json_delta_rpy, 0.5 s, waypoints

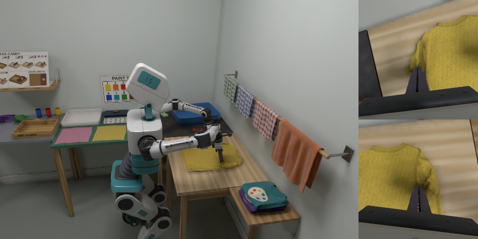R 560 -85 21, 23 -7 -97, -29 -96 0, 3. L 587 171 28, 31 -5 -95, -17 -99 0, 2. Base. Camera -12 -1416 1024, 17 88 -44, 98 -18 2

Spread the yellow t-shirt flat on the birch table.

{"right": {"position": {"x": -1.6, "y": -4.9, "z": 0.1}, "rotation": {"roll": 0.0, "pitch": 0.1, "yaw": -0.1}, "grip": 0.00}, "left": {"position": {"x": 0.4, "y": 3.2, "z": 0.1}, "grip": 0.01}, "base": {"forward": -0.1, "left": 0.0, "turn_left": 0.0}}
